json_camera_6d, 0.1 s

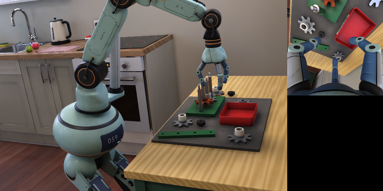R 285 -49 1333, 13 94 31, 90 2 -43, 83, tips 0 -49 147, 43 25 146, -43 25 146. Base. Camera 587, -12 -94 -31
{"arm": {"position": [0.285, -0.049, 1.333], "rotation": [0.407, -0.335, 0.850, 0.904, 0.019, -0.426], "gripper": 0.083, "thumb": [0.000, -0.049, 0.147], "index": [0.043, 0.025, 0.146], "middle": [-0.043, 0.025, 0.146]}, "base": [0.000, 0.000, 0.000]}

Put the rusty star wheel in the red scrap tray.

{"arm": {"position": [0.272, -0.076, 1.373], "rotation": [0.407, -0.339, 0.848, 0.905, 0.025, -0.424], "gripper": 0.083, "thumb": [0.000, -0.050, 0.146], "index": [0.043, 0.025, 0.146], "middle": [-0.043, 0.025, 0.146]}, "base": [0.000, 0.000, 0.000]}
